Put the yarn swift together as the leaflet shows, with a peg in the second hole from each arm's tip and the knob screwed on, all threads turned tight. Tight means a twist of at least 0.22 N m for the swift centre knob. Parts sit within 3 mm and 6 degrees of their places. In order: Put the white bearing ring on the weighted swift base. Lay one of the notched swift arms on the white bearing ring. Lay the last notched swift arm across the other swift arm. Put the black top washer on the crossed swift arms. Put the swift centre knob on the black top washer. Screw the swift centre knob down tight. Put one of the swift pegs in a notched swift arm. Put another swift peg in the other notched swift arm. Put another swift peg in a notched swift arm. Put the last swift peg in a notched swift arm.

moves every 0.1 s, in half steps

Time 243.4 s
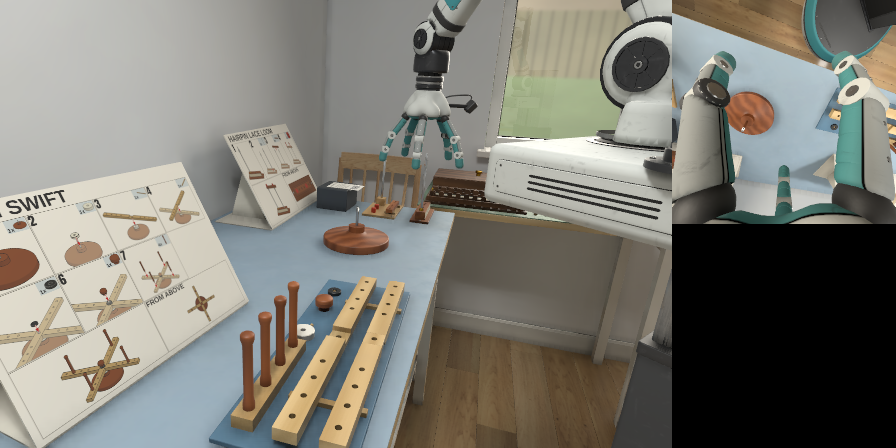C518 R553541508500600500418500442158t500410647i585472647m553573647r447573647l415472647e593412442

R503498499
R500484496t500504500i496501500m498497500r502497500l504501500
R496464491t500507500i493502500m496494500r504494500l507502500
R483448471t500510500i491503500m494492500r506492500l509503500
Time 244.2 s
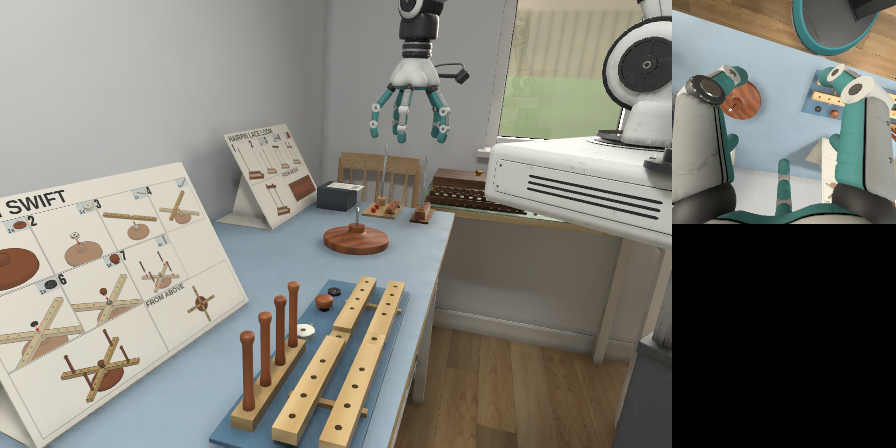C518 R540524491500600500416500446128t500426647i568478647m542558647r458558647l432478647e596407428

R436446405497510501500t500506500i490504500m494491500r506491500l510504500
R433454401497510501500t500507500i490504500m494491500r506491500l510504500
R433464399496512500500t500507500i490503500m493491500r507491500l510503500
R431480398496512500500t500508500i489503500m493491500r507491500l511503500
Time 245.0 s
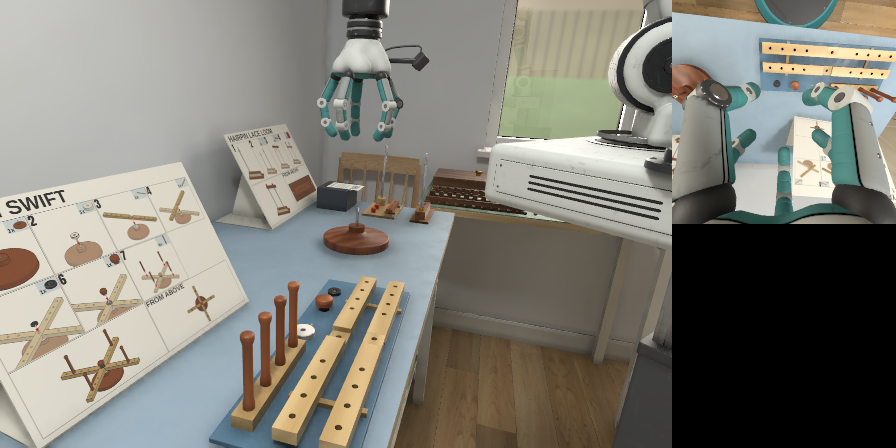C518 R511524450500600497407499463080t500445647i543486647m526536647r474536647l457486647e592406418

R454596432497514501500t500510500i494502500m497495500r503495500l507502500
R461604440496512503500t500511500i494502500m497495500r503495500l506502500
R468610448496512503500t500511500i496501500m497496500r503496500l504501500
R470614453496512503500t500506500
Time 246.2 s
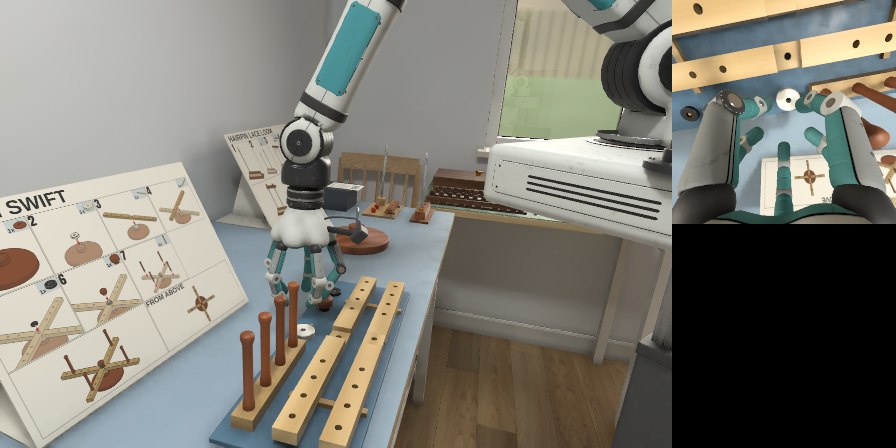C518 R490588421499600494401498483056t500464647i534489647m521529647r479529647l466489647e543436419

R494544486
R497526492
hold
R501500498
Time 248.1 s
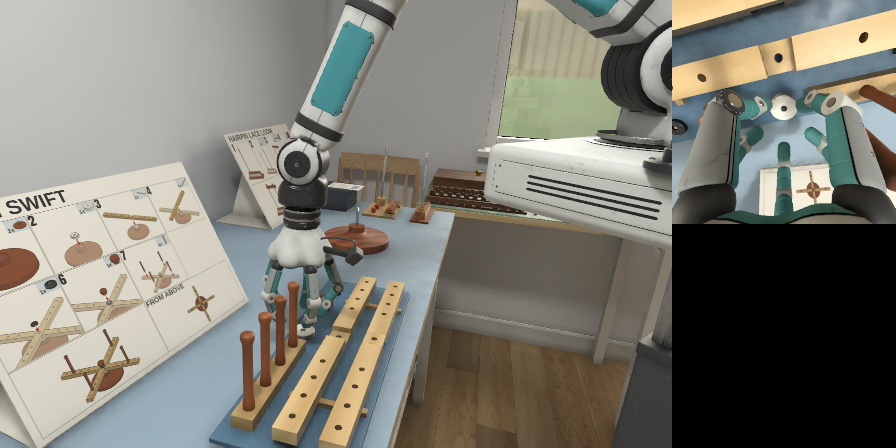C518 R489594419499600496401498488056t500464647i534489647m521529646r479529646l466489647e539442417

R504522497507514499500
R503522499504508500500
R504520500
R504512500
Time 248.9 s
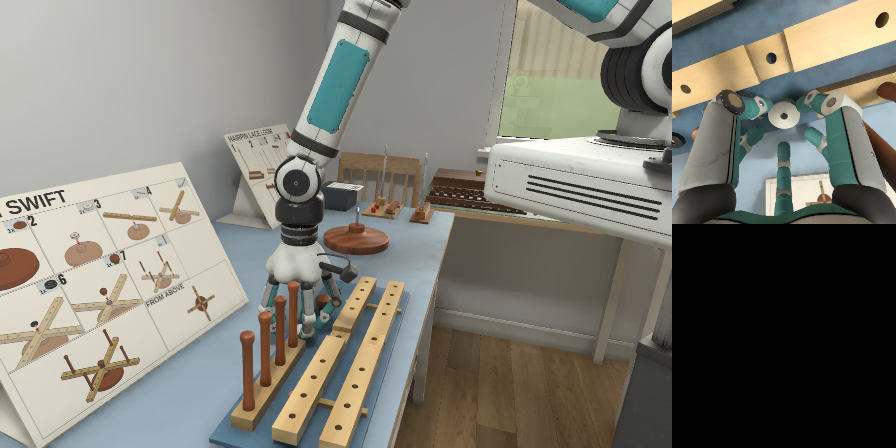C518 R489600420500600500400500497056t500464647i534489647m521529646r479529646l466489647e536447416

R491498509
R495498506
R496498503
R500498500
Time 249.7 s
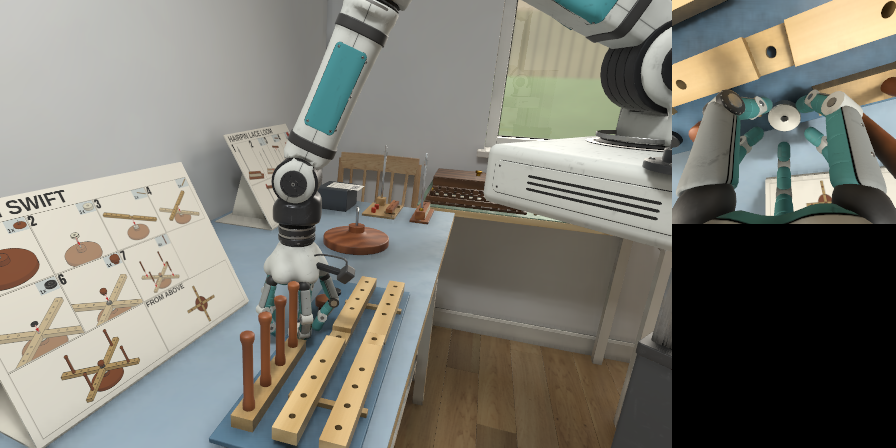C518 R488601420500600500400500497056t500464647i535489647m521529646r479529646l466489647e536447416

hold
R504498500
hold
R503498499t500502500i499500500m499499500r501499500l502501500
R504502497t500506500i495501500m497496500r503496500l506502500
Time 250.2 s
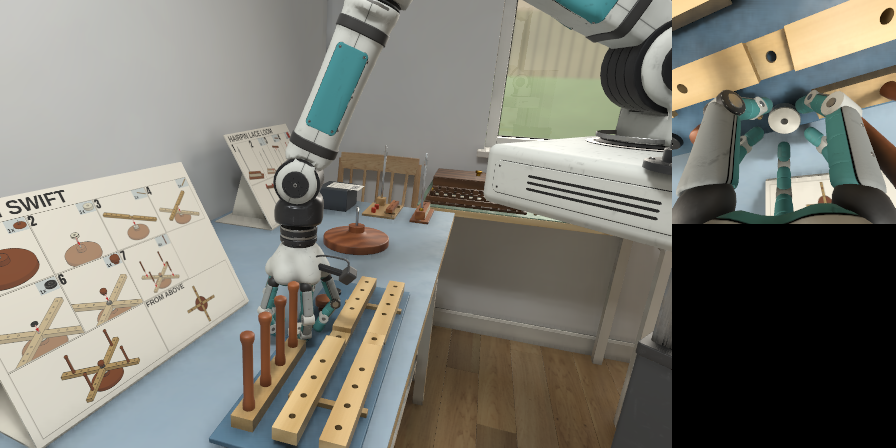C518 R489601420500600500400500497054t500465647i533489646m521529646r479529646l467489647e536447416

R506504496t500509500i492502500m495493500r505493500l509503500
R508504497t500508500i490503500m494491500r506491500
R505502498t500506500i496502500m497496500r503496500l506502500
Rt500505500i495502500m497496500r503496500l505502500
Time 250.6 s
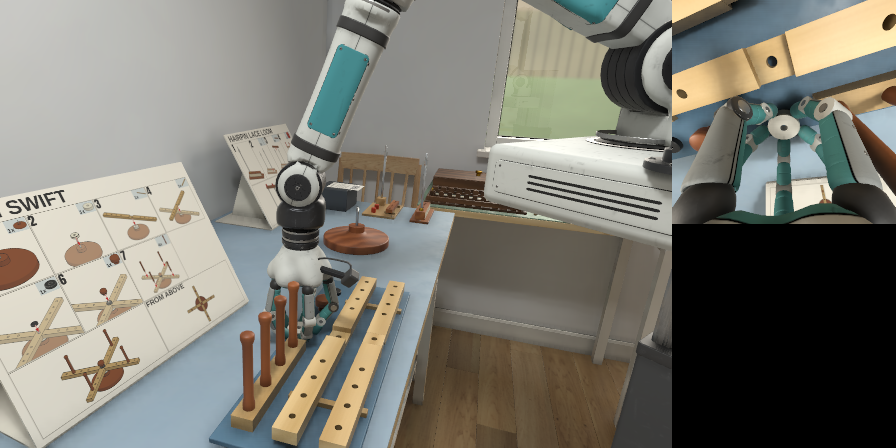C518 R489601419500600500400500497037t500474647i525492647m516522647r484522647l474492647e535447416

Rt500504498i496502498m497496498r503497498l506501498
Rt500508496i489504495m493490495r507491495l512504494
R502502496t500508495i489504494m493489493r508490493l514504493
Rt500511494i486505492m491487492r509487492l516505492
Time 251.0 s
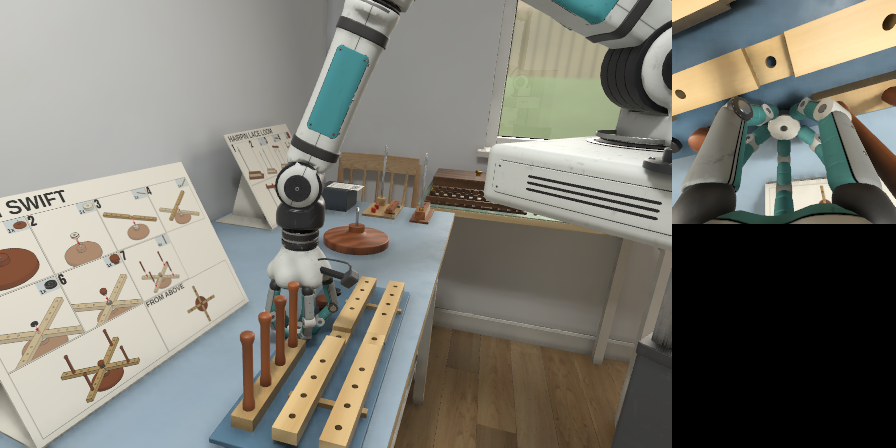C518 R489602419500600500400500497034t500475646i524492646m515521646r485520646l476493646e535448416

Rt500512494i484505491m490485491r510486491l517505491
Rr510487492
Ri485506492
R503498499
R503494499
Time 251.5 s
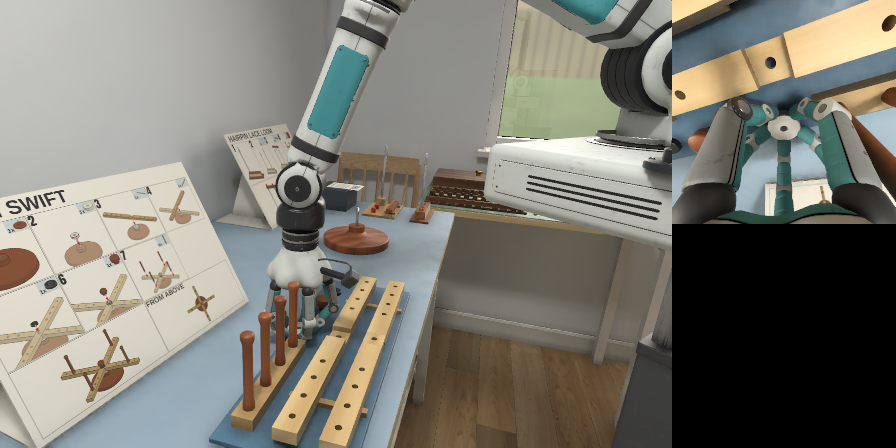C518 R489602419500600500400500497034t500475646i523492646m515521646r486520646l476493646e535448416

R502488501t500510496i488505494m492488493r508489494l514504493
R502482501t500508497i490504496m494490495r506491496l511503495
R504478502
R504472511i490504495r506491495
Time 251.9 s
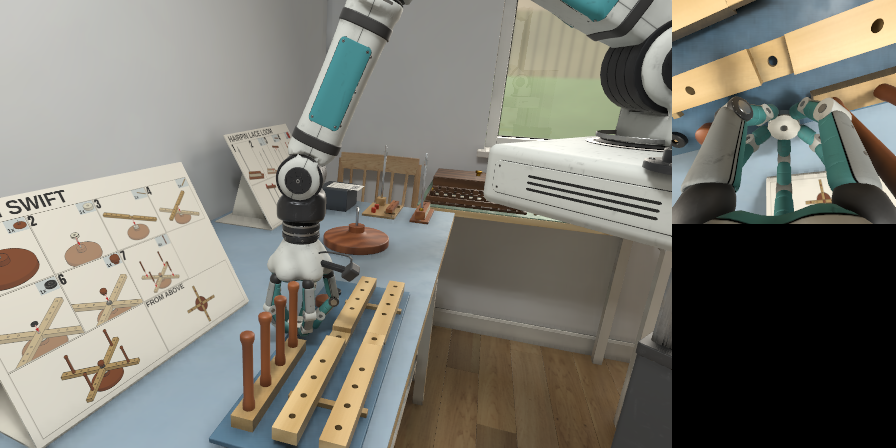C518 R489599419500600500400500497034t500475646i524492646m515521646r486520646l476493646e537445416

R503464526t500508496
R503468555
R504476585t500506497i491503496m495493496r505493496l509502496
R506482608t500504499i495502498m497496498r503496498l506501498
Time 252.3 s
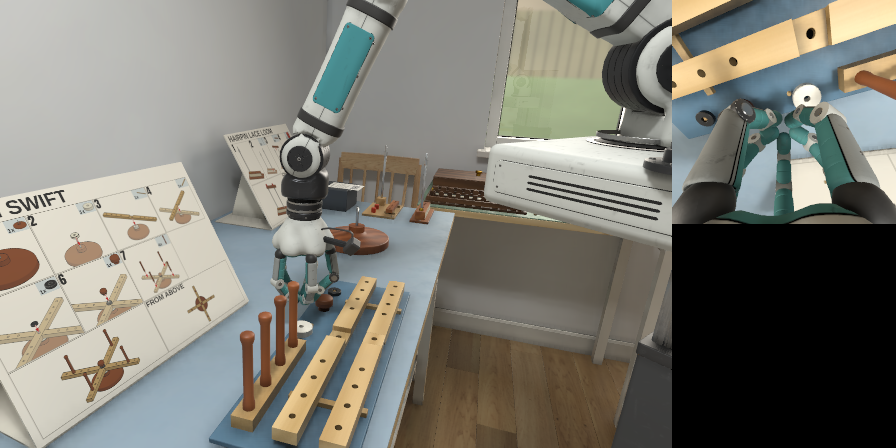C518 R490593430500600500400500497015t500483643i514496641m509512641r491512641l486496641e540441422

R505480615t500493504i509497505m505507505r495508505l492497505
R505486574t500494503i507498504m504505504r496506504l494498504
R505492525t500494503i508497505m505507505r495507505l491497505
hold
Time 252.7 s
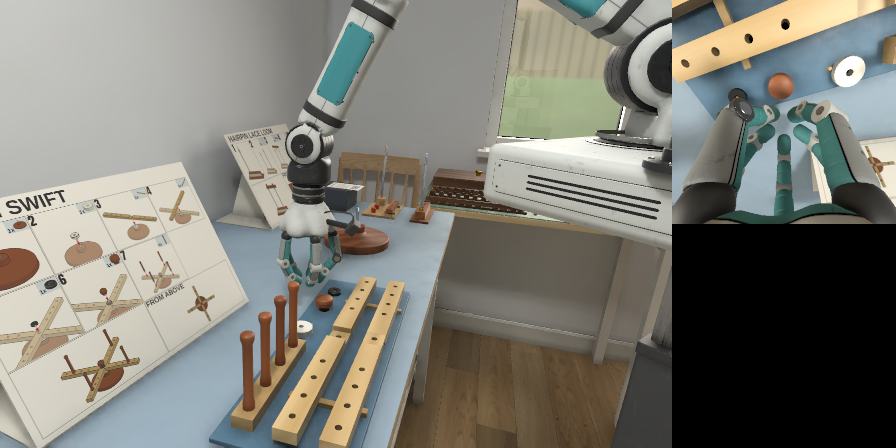C518 R491590446500600499400500497026t500478646i520494645m512516645r488517645l481494645e543441431

Rt500499501
hold
Rt500499500i501500500m501501500r499501500l499500500
R502498483500498500500t500496500i505499500m503504500r497504500l495499500
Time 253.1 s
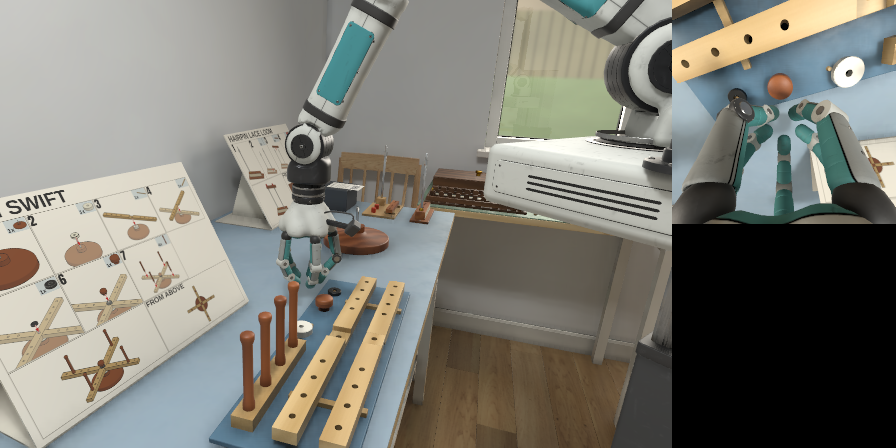C518 R491590446500600500400500497030t500477646i522493647m514518647r487519646l478493647e543441431

R503496459500496500500t500492500i508498500m504507500r495506500l492498500
R504496435500490500500m504506500
R503496419500484500500
R504498417500482500500i502499500
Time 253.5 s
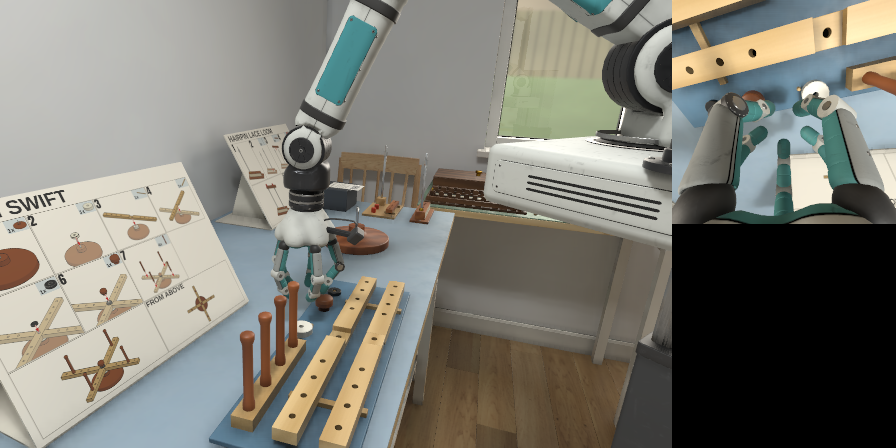C518 R491590431500600500401500488045t500469646i529491647m518525647r482524646l471491647e542439424

R502498425500484500500
R502504443500490500500
R501512462499494502500
R503512481
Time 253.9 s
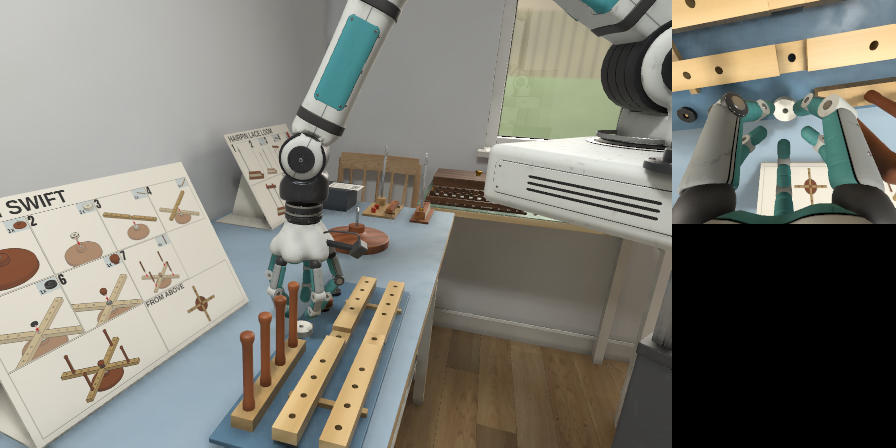C518 R490592420500600500402500481046t500469646i530490646m518525647r482525646l470491647e541440416

R504506493
hold
hold
hold
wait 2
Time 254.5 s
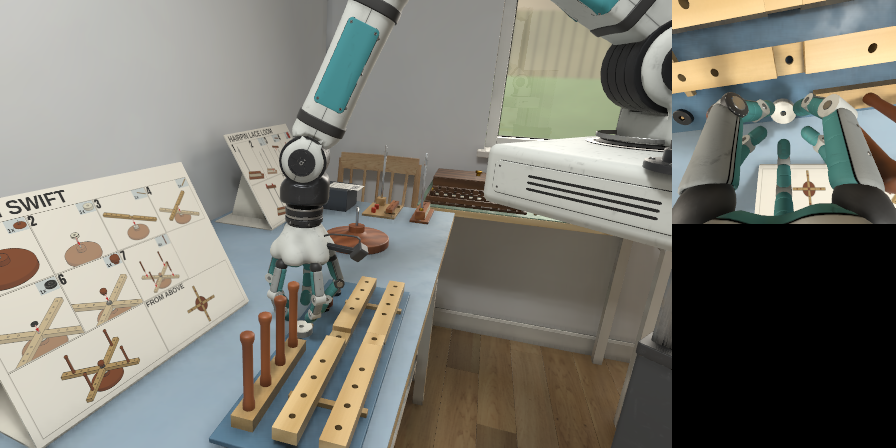C518 R490592420500600500402500481046t500469646i530490646m518525647r482525646l470491647e540440416

R502520501500498500500
R501540503
R501544503
R502534501500500500500
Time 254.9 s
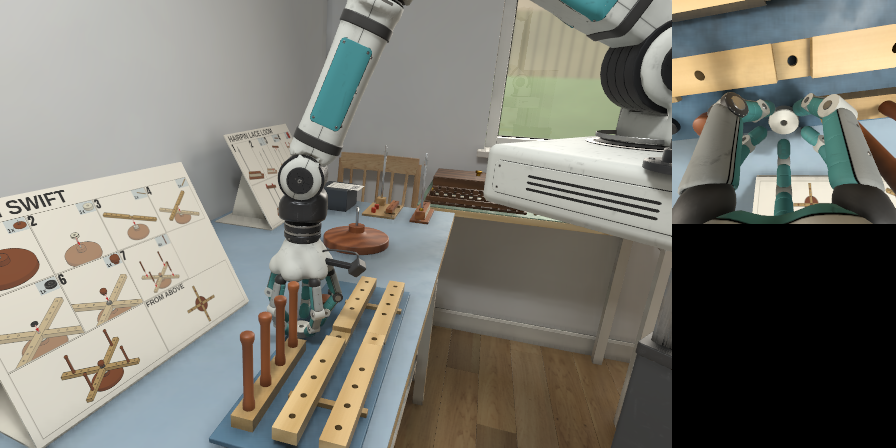C518 R490600420500600500402500480046t500469646i530490646m518525647r482525646l470491647e537445416

R504518500
hold
hold
Rt500501500i499500500m499499500r501499500l502500500
Rt500505500i496501500m497496500r503496500l505501500
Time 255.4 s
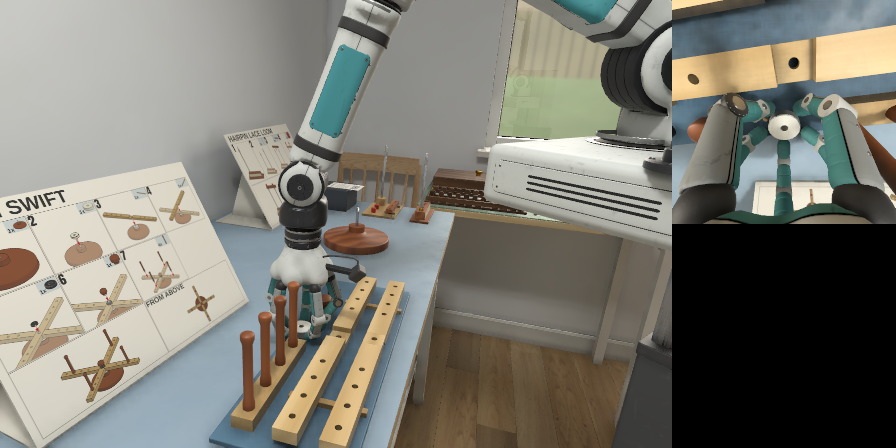C518 R490602421500600500402500480045t500469646i529490646m518525647r482524646l471491647e536447417

hold
R503500499t500505500i496502500m497496500r503496500l505502500
Rt500504500i495502500m497496500r503497500l505502500
Rt500502499i497501499m498497499r502498499l504501499
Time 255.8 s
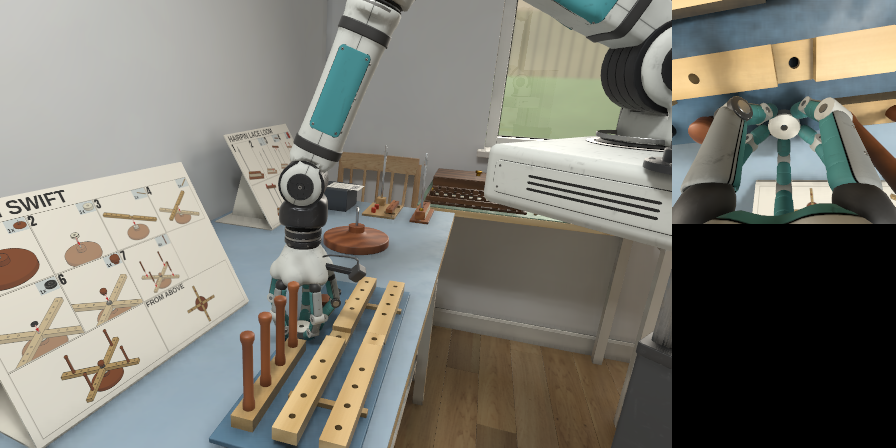C518 R490601421500600500402500480037t500474647i525492647m516522647r484521647l474492647e536447417

Rt500507497i491503496m494491495r506492495l511504495
Rt500511494i485505492m490486491r510486491l516505491
Rt500513494i484505491m489485491r511485491l516506491
Rt500512494
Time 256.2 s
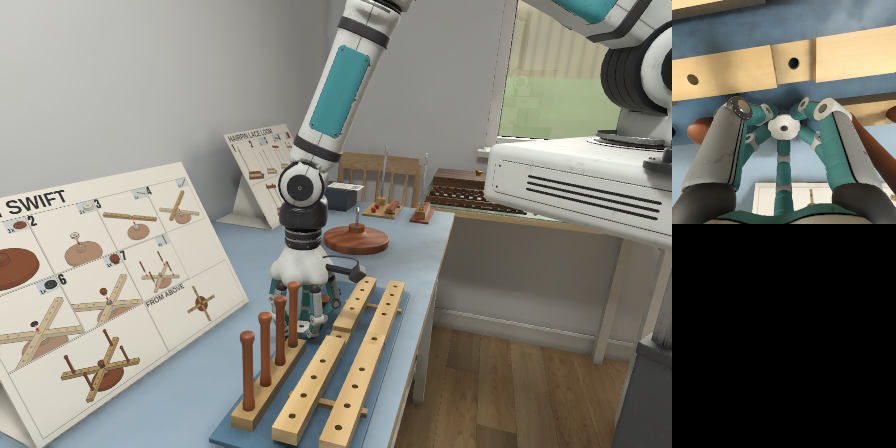C518 R490602420500600500402500480034t500475646i524492646m515520646r485520646l477493646e535447417

Rr511487492l515505492
hold
hold
R502494501
R502488501
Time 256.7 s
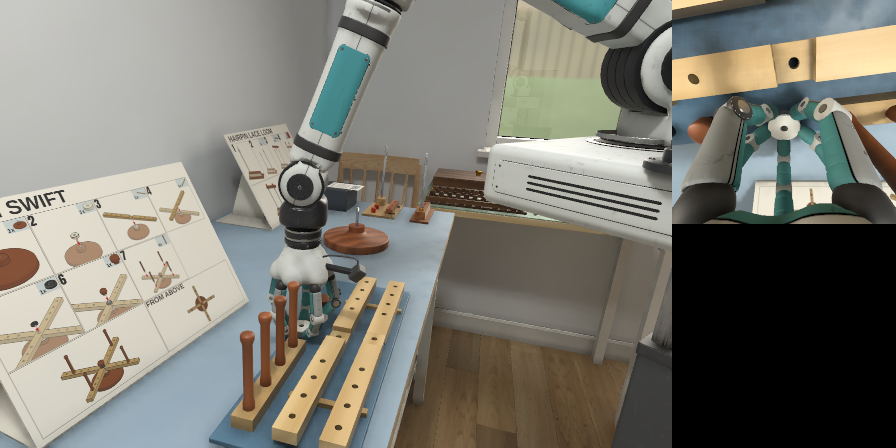C518 R490601421500600500402500480034t500475646i524492646m515520646r485520646l477493646e536447417

R503482499
R503478499
R504468509
R506458523
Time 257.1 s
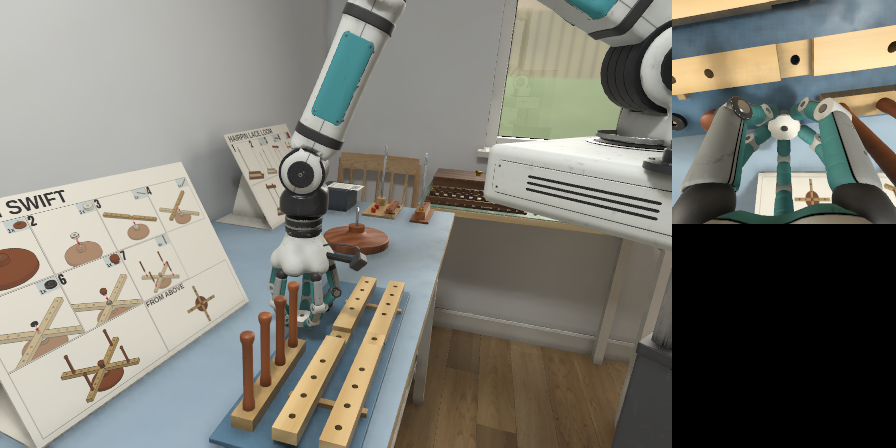C518 R491596422500600500402500480034t500475646i524492646m515520646r485520646l477493646e538444417

R513454549
R520454575
R525452596
R524450607
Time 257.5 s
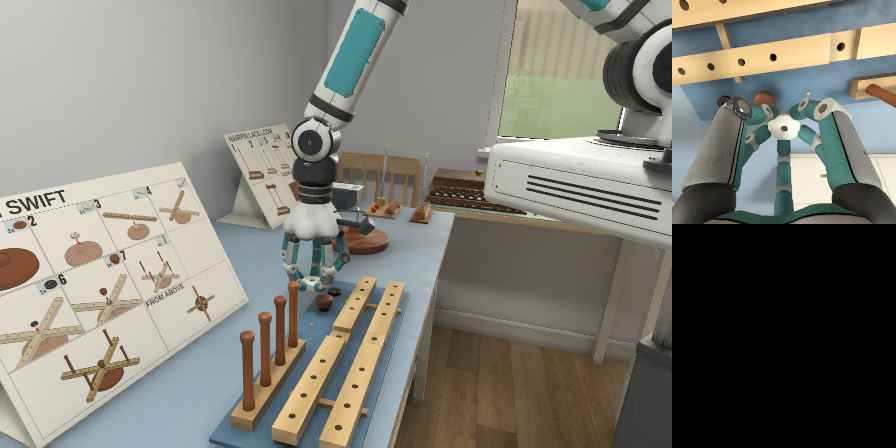C518 R495586439500600500402500480034t500475646i524492646m515520646r485520646l477493646e545436425

R527450610
R527452610
R528458613
R526464616
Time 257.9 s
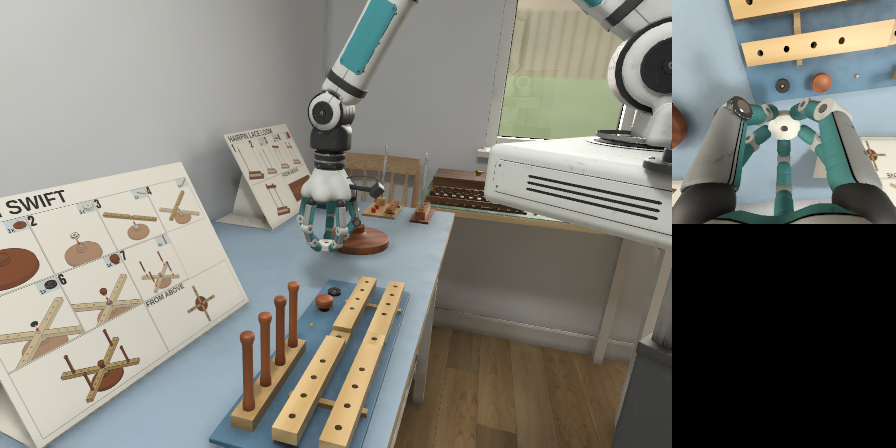C518 R501577463500600499402500480034t500475646i524492646m515520646r485520646l477493646e553431436

R528472617
R530476618
R530482618
R529488620
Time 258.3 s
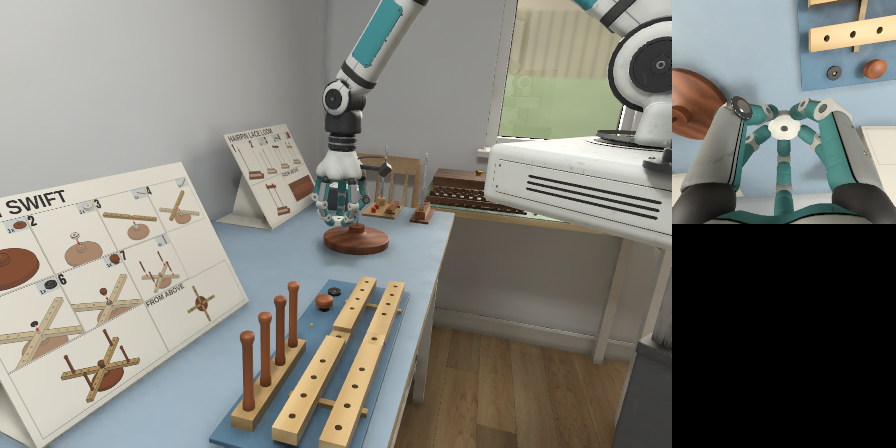C518 R506573486500600499402500480034t500475646i524492646m515520646r485520646l477493646e559431448

R529494620
R529496620m488486491l515504492
R530498618
R529500616
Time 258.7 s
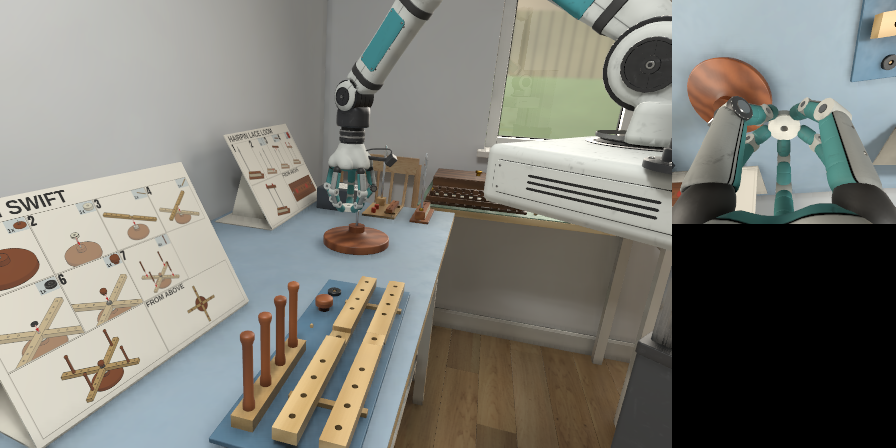C518 R513572515500600499402500480034t500475646i524493646m515520646r485520646l477492646e563438460

R526502607
R525502596
R522504581
R518506567
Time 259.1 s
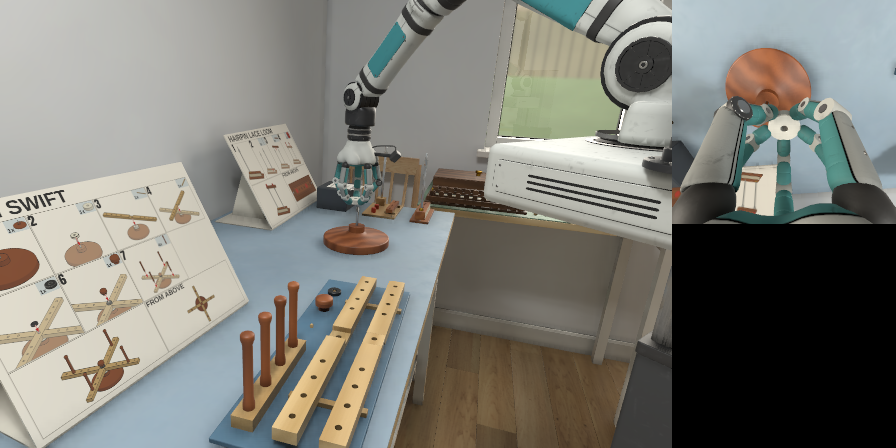C518 R518573534500600499402500480034t500475646i524493646m515520646r485520646l477492646e566446470

R513512549
R509514531
R506508514
R503500504
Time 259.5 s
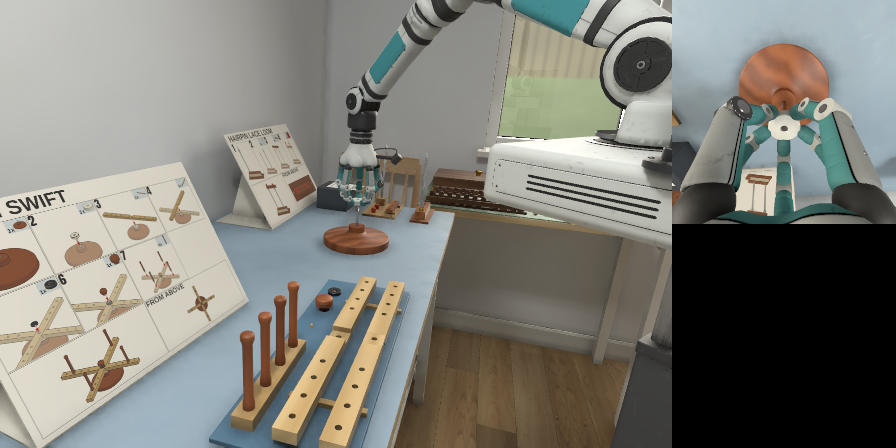C518 R519576540500600500402500480034t500475646i524493646m515520646r485520646l477492646e566451474

hold
hold
hold
Ri486505493r512487491l515504493
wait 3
R503500499
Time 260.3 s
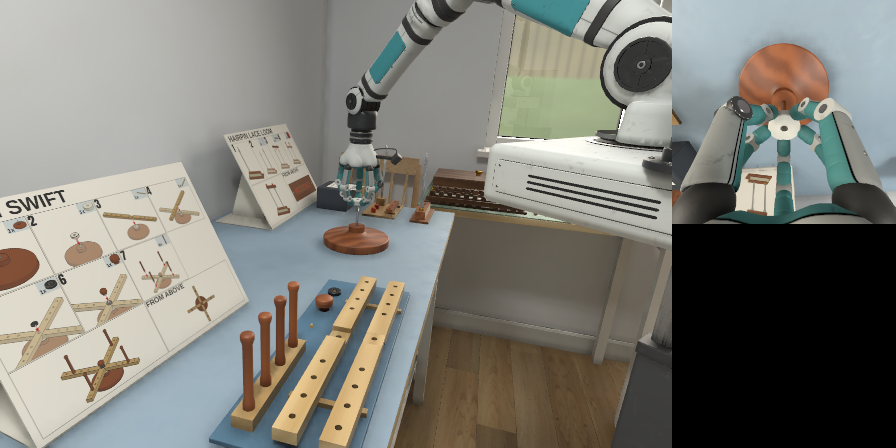C518 R519576540500600500402500480034t500475646i524493646m515520646r485520646l477492646e566451474

R504504500
R504506500
R504508500
R504510497
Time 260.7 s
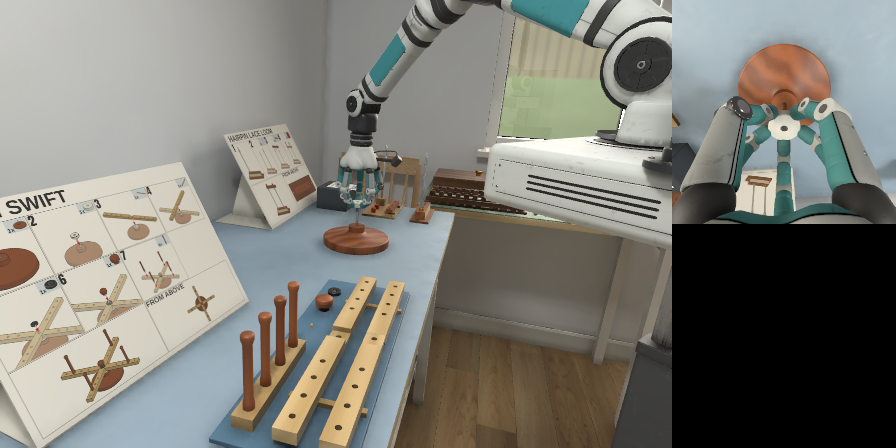C518 R520578540500600500402500480034t500475646i524493646m515520646r485520646l477492646e566452474

R504510497
R503508499
R502508501
R503508499
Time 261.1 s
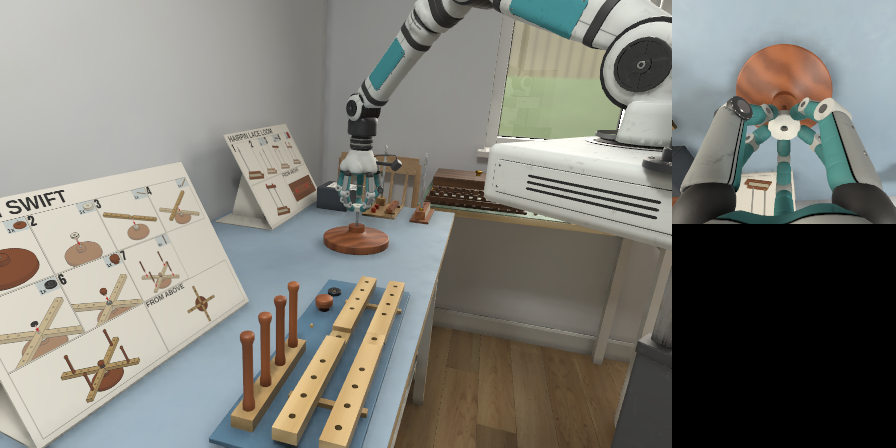C518 R520580540500600500402500480034t500475646i524493646m515520646r485520646l477492646e566453475

R503508499
R503508499
R503508499
R503508499
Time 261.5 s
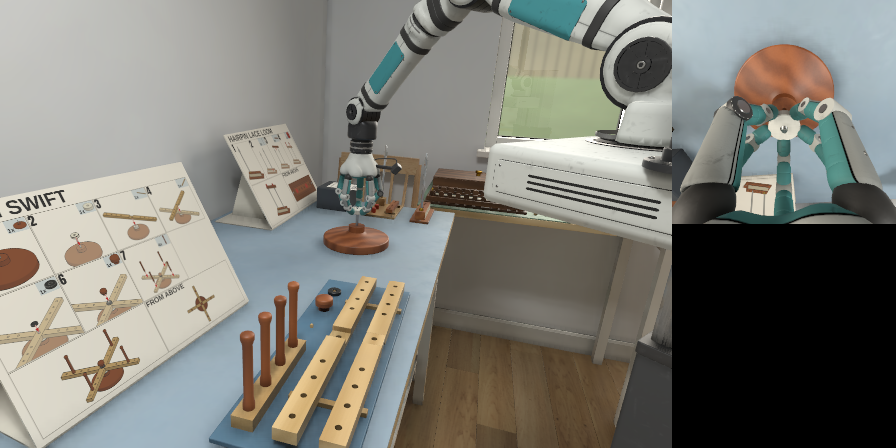C518 R520582540500600500402500480034t500475646i524493646m515520646r485520646l477492646e566455475

R501508498
R501506498
R503502499
hold
hold
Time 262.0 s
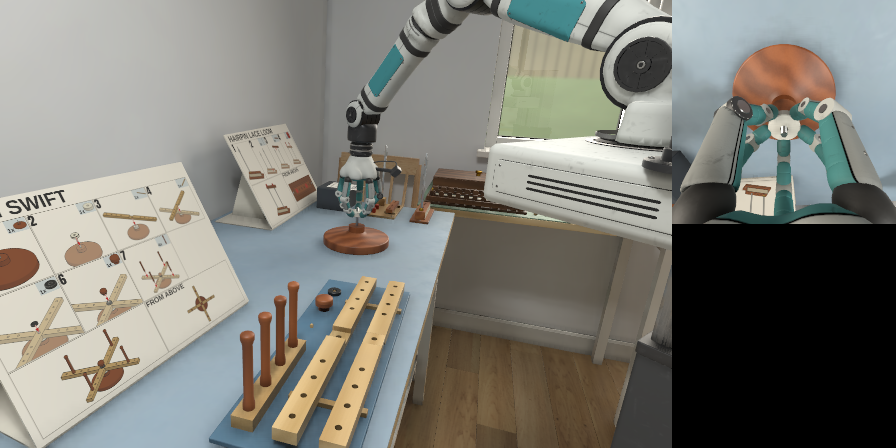C518 R520584540500600500402500480034t500475646i524493646m515520646r485520646l477492646e565456476

hold
R502514501
R502530501
R503536499
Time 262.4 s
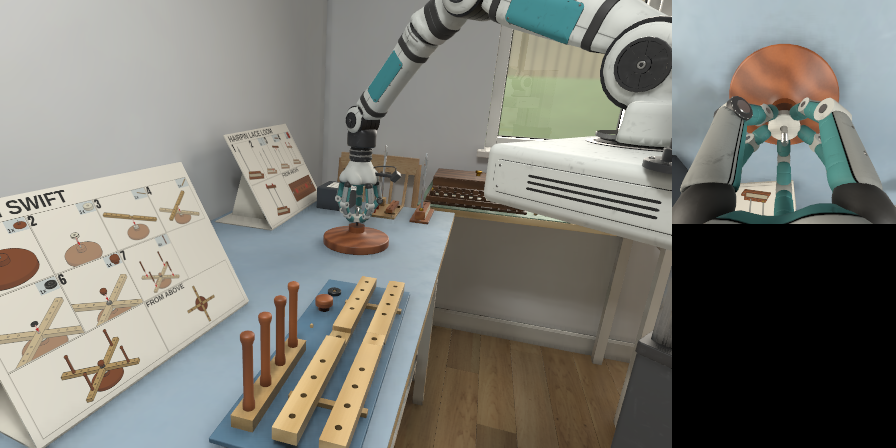C518 R520588540500600500402500480034t500475646i524493646m515520646r485520646l477492646e565458477

R503526499
R504514497
Rt500512494i486504493l514505493
hold
hold
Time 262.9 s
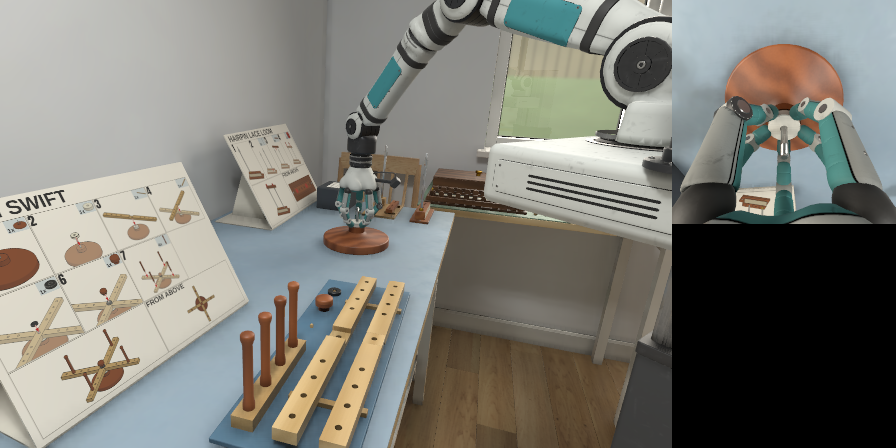C518 R520591540500600500402500480034t500475646i524493646m515520646r485520646l477493646e564461477

Rt500506497i493502497m494492496r506493496l507502497
R500496500t500499500i500501500m500499500r500499500l501500500
Ri501500500m500501500r500501500l499500500
R503496499m500501500r500501500
R503494499t500499500r500501500l499500500
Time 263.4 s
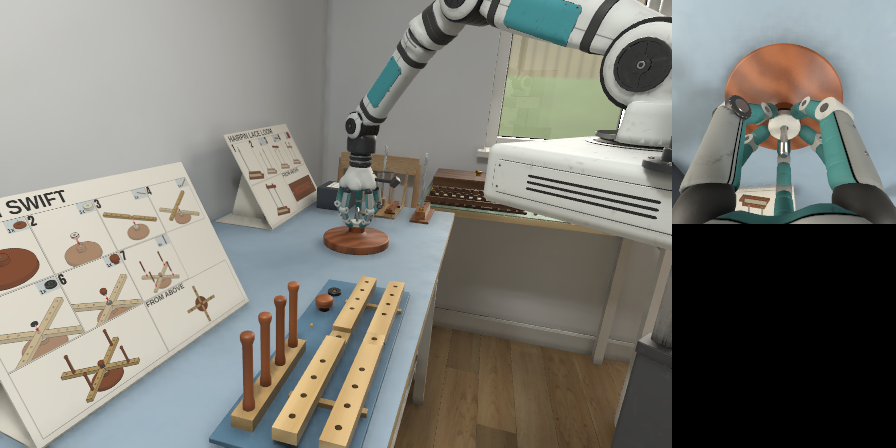C518 R520591540500600500402500480038t500473646i525492646m516522647r484522646l475492646e564460477

R503490499i501500500m500501500
R503478499t500496499i504499499m502503499r498503499l496498499
R503464499m503504499r497504499
R503450499t500497500i503499500m502503500r498503500l496499500
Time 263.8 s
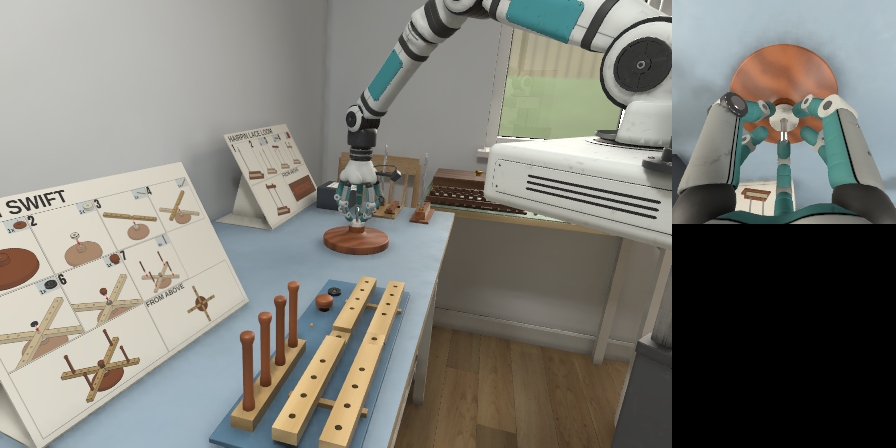C518 R520585540500600500402500480045t500470645i528491645m518525646r482524646l472491646e565457476

R502440501t500498501i502499501l497499501
R503440499i502499501r499501501
R503450499
R503470499
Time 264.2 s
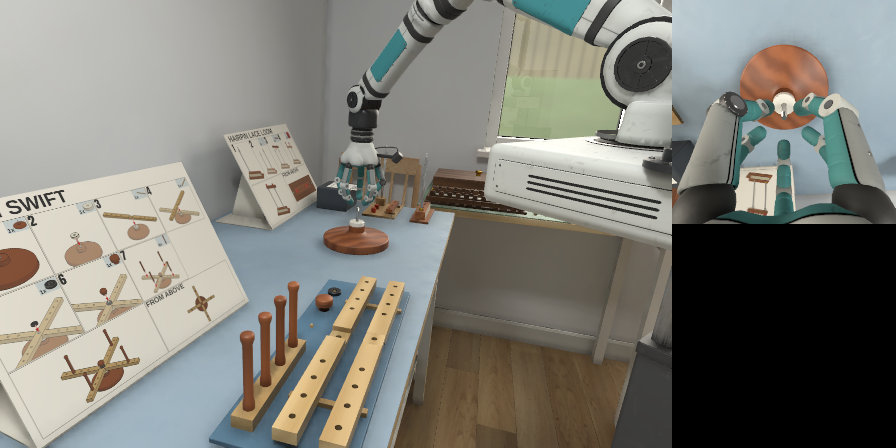C518 R520574540500600500402500480048t500468646i530491646m519526646r481526646l470490646e567450474

hold
hold
hold
Rt500499500i501499501m501501500r500501500l499500500
Rt500491503i513496504m505507503r495507503l488496503
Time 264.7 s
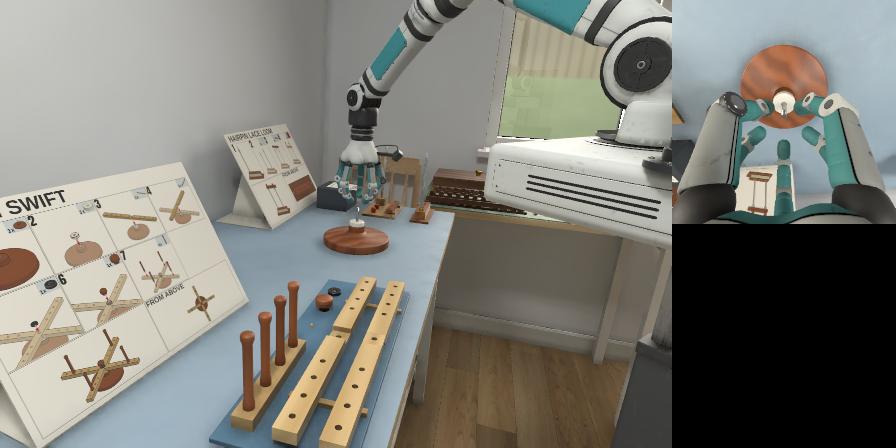C518 R520574540500600500402500480048t500468646i531490646m519526646r481526647l470490646e567450473

Rt500474505i538487504m516522505r484522505l462488504
Rt500455503i564479493m527536503r476533503l438480495
Rt500456498i564479482m528538497r472538497l434479482
Rt500469495i544486480m520527495r480528495l454485479
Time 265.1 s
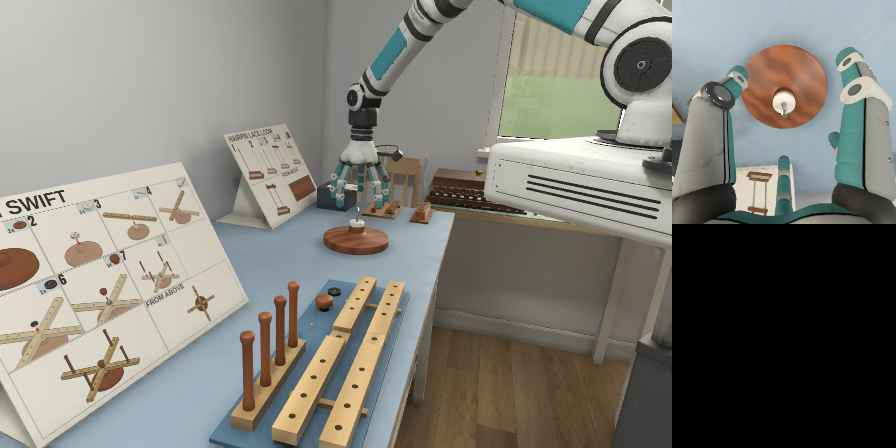C518 R520574540500600500402500480142t500420650i597468641m547564650r454563650l403469641e567450473

Rt500485496
Ri510497492l490497492
hold
Ri503499497
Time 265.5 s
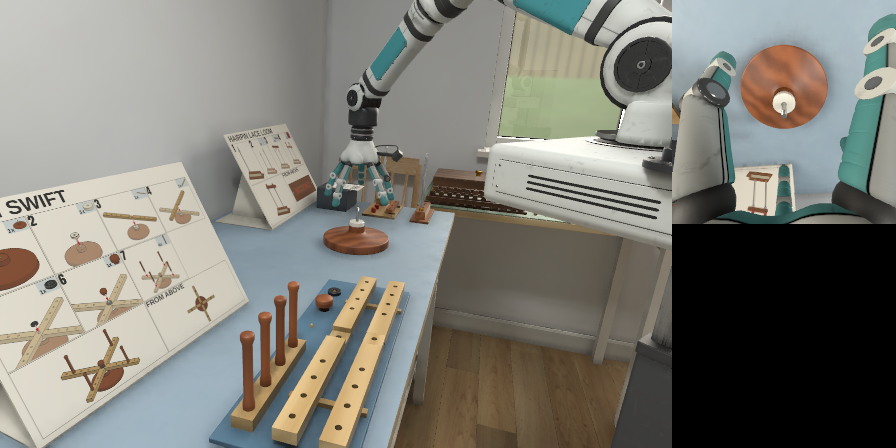C518 R520574540500600500402500480158t500410647i612464630m553573647r447573647l387464629e567450473

R500498496t500505500m499499500r501499500
R499500475t500508500m497496500r503496500
R498504450500502500500t500510500m495493500r505493500
R497508422500504500500t500510499m494492499r506492499
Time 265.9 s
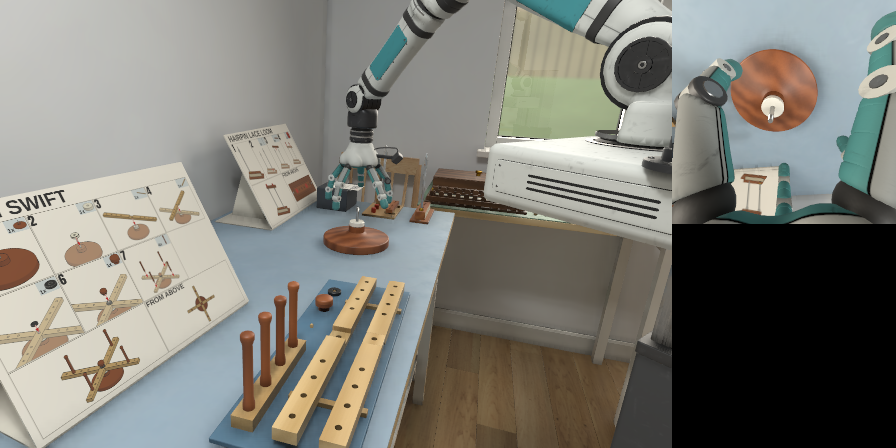C518 R519575533500600500402500481147t500420647i612464629m549567647r452567647l387464629e566447471

R494510405500508500500t500508499m494492499r506492499
R493512389500512500500t500506499m494492499r506492499
R493514377500514500500t500505500m494492500r506492500
R493514373498516499500t500505500m494492500r506491500
